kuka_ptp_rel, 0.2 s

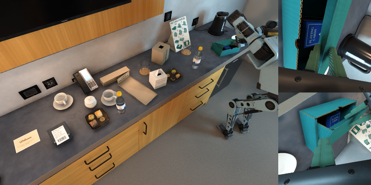R joints 126 54 -118 115 107 -23 36, 497 -126 146, 24 70 -67, -24 71 66, 0. L joints 134 7 -129 117 41 -72 40, 509 30 117, 73 -1 -69, 69 1 73, 19. Torso joints 399. Base. Camera -561 1368 1082, 61 -21 -76, -33 -94 0

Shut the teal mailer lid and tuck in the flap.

R: PTP_REL {A1 0.07, A2 -0.03, A3 -0.05, A4 0.05, A5 -0.11, A6 0.03, A7 0.15}
L: PTP_REL {A1 -0.60, A2 0.79, A3 0.92, A4 -1.18, A5 4.22, A6 2.78, A7 -3.05}
L: GRIP(16.7)
